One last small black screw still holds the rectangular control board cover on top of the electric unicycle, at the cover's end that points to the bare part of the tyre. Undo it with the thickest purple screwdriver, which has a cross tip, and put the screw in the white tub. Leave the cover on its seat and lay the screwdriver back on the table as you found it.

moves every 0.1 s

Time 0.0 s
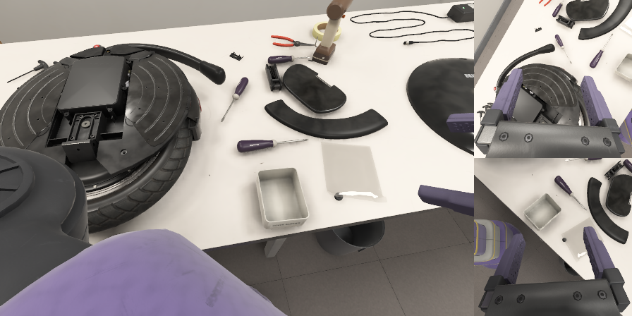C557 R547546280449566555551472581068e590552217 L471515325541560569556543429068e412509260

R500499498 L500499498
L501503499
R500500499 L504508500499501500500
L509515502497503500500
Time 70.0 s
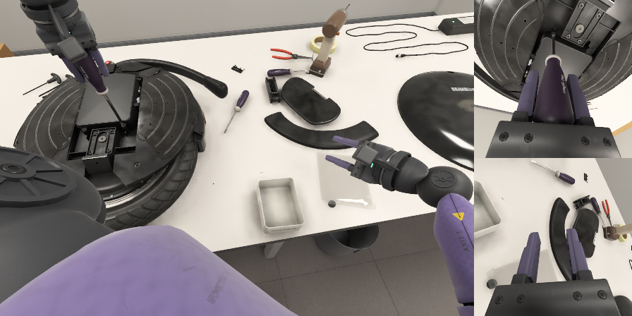C557 R548600321442544569528432567030e568574233 L433572342500600500406500466032e418521287

L500501497500551500500
L500501498499547500500
L500501498499529501500
L500501497500510501500
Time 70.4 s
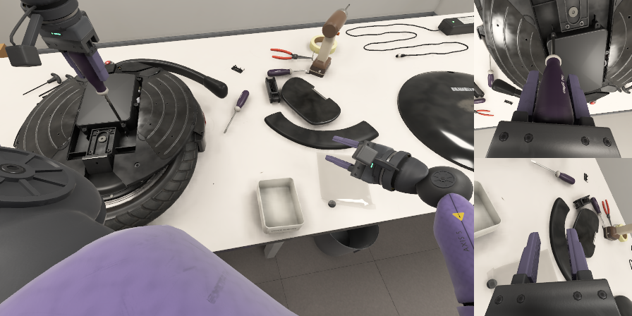C557 R548600321442544569528432567030e568574233 L433572342500600500402500520032e418521287

hold
hold
L500506499499496500500
L500509499499489500500
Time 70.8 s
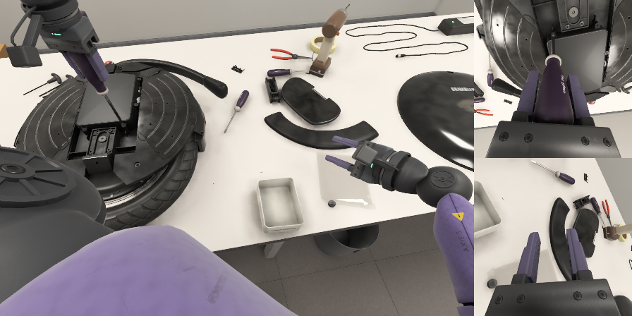C557 R548600322442543569528432567030e568574233 L433573342500600500401500516032e418522287

L500510499500472500500
L499510499499455500500
L499510500499448499500
L499510500499446499500e501507504
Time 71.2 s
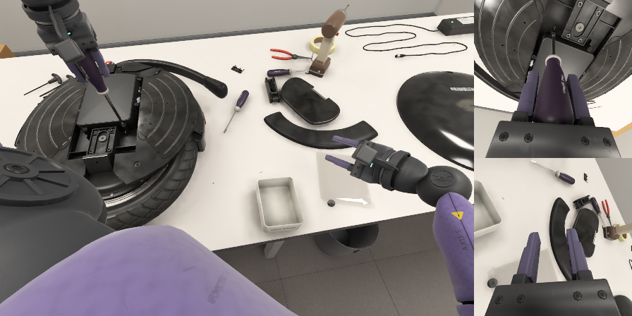C557 R548600322442543569528432567030e568574234 L432573343500600501412500453032e418521288

L499510499499446499500
L499510499499446499500
L499510499499445499500
L499510499499445499500
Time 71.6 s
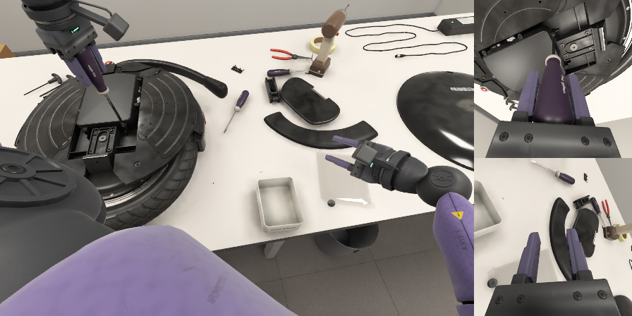C557 R548600322442543569528432567030e568574234 L432573343500600501473501404032e418522288

L499510499499445499500
L499510498499445500500
L499510498500445500500
L499510498500444499500
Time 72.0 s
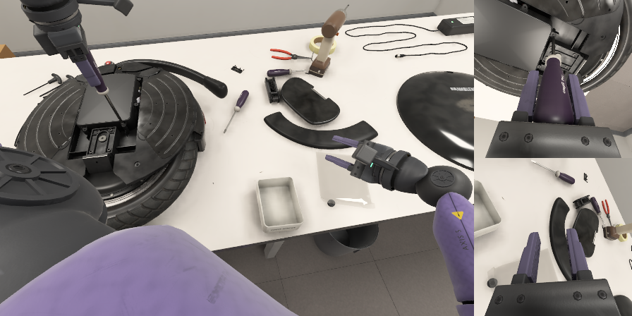C557 R548600322442543569528432567030e568574234 L432573342499600501551501414032e418521288

L499510499499444499500
L499510499499445499500
L500510499499445499500e500505501
L500510499499444499500
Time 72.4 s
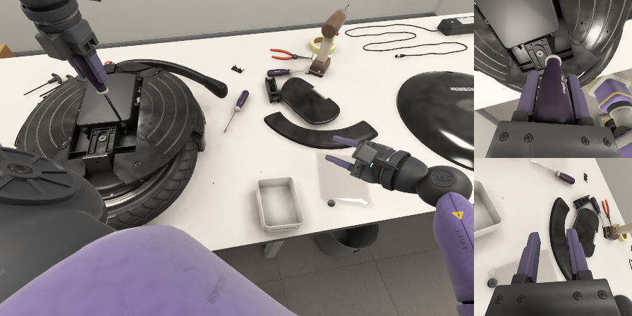C557 R548600322442543569528432567030e568574234 L432573342499600501598501478032e418520288

L500510499499445499500
L500510499499445499500
L500510499499444499500
L500510499499444499500
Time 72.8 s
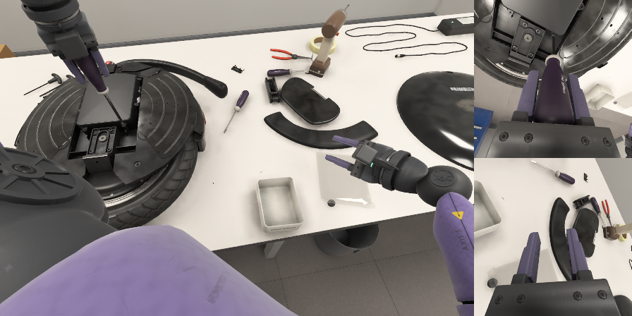C557 R548600322442543569528432567030e568574234 L433572342499600501583500556032e418520288

L500510499499445499500
L500509499499449499500
L499501501500467499500
L499489498
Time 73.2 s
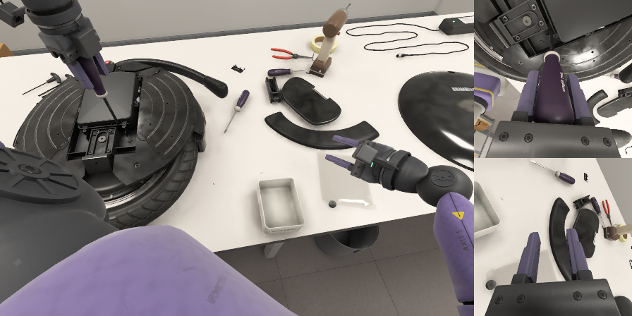C557 R549600321442544568528432568030e569574233 L433574341500600500537500593032e419519287

hold
L501495495
hold
hold
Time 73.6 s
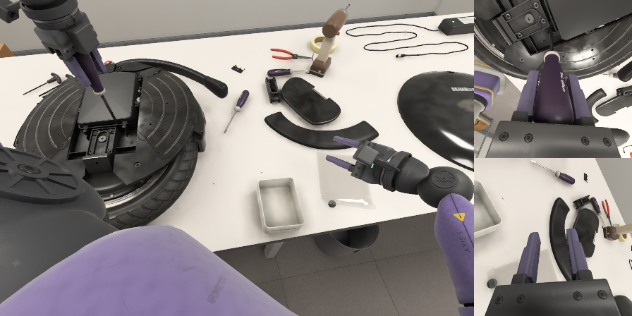C557 R549600321442543569528432567030e569574233 L433572341500600500537500593032e418518287

hold
hold
L500496498
L501493498
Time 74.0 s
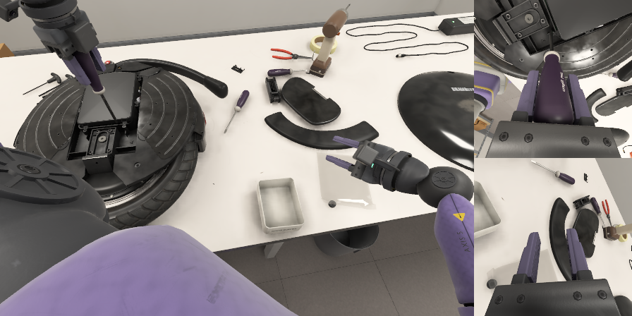C557 R549600321442543569528432567030e569574233 L433571341500600500537500593032e419518286

L503490497501502500500
L507487497503506500500
L517488497506514499500
L527493496509523498500e498501497
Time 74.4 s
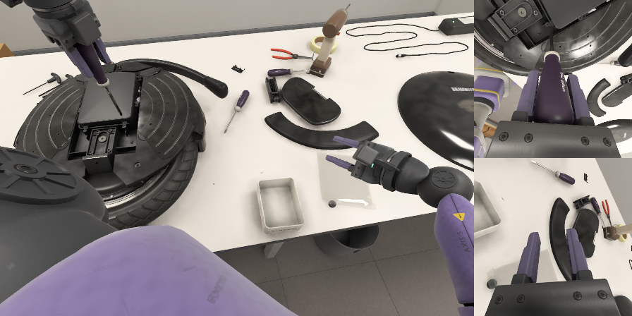C557 R549600321442544569528432567030e569574233 L439567341501600506551494586032e418516285

L536498494512531499500e497502496
L544502494515537500500
L548504494518540502500
L548505494519541504500
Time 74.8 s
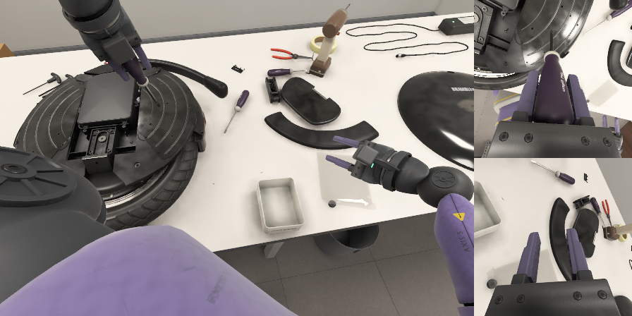C557 R549600321442543569528432567030e569574233 L457568339508596527589481542032e417516283

L548505494519540506500
L548505494520539508500
L548506493519537508500
L546507493518535508500
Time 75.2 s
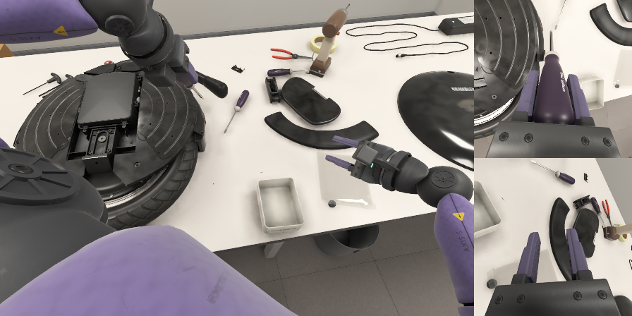C557 R548600321442544569528432567030e568574233 L478571338518587546598490482032e419523289

L542510493514532505500
L537514493509529501500
L533518493505527498500
L530521492503525496500
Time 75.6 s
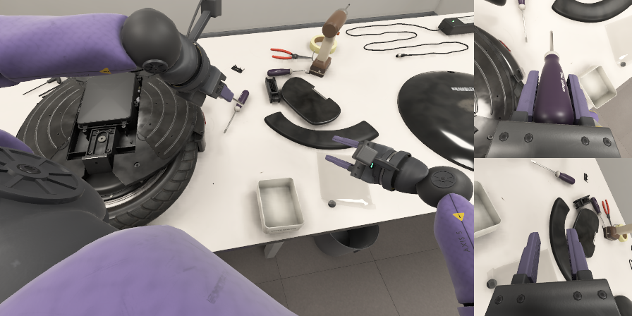C557 R548600321442544569528432567030e568574233 L494578335537581545581495442032e423534295

L529522492502524494500
L529522492503524493500
L529521492504524492500
L529521492505523491500
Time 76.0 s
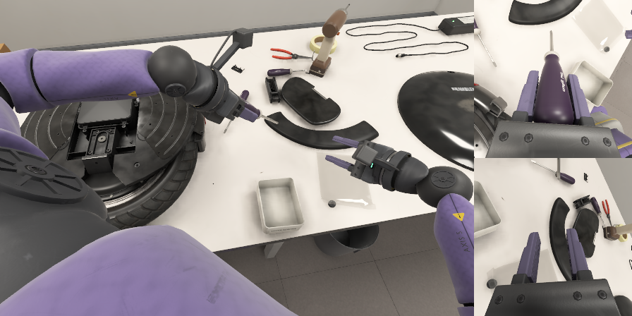C557 R548600321442544569528432567030e568574233 L507588333560574531554492416032e426543297

L528521492506522490500
L527520492507522490500
R497501501 L525518492508519490500
R494503505 L522516493508516491500
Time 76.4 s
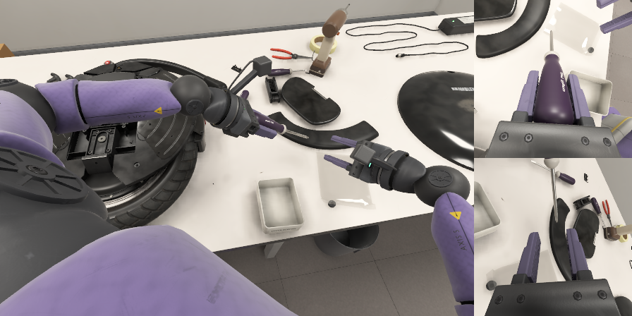C557 R547601322442543569528432567030e568574233 L518596330577561517525495403032e432553298

R489507511 L516512495506511494500
R485510516 L510506496504507496500e510508503
R483512519 L504502497
R482512519 L501500498
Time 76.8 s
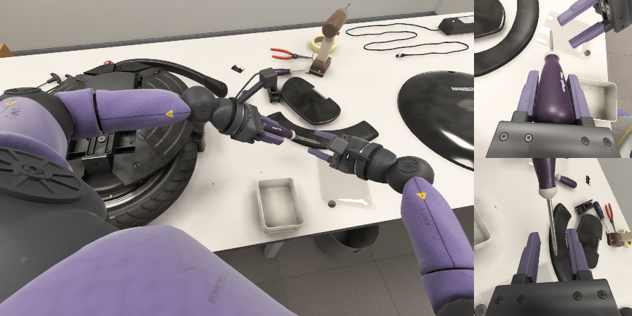C557 R542605329441543568528432567030e561573241 L522599330582556513516499401032e435556298

R485510516
R489507511
R493504505
R495501501500500500470
